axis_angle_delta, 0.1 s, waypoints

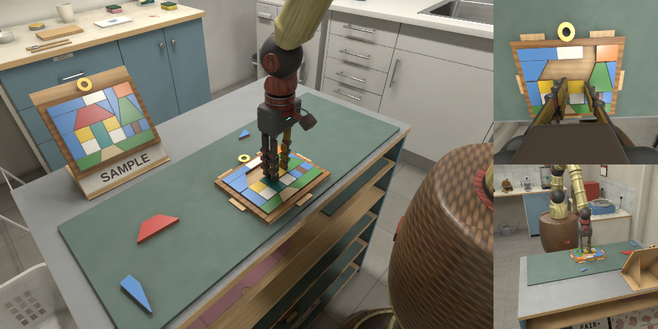R 498 23 49, 0 0 -100, -20 -98 0, 34. Camera 205 543 545, 46 -62 -63, -82 -57 -4

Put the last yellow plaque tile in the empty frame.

position: 0.0 0.0 0.0; rotation: 0.97 0.23 0.04 0.3; gripper: 4.0
